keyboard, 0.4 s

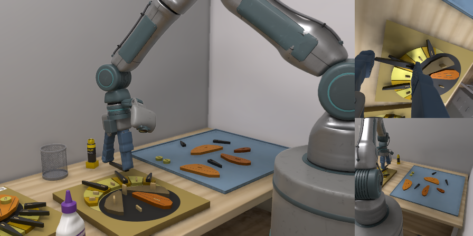R -143 397 1071, 13 98 -14, 68 -19 -71, 82. Base. Camera 472, 0 24 97, 100 0 0

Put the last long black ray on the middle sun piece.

> a21 f11 s34 x6
